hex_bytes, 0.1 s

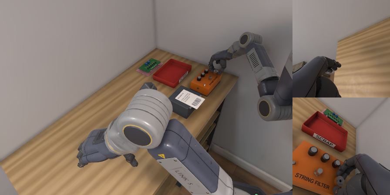R 320 624 782, 1 100 -1, -65 1 76, 23, tips 15 28 124, 24 66 126, 6 66 126, -10 43 56, -22 42 51. L -123 420 214, 0 100 0, 96 0 -28, 96, tips 15 12 123, 21 -106 124, 4 -106 125, -13 -107 122, -28 -104 102. Base. Camera 697, -6 71 70, 100 9 0

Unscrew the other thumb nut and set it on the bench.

8057FD8017F8805A10BC8800800800800800800800800800800800800800800800800800800800800800000800800800800800800800800800800800800800800800800800800
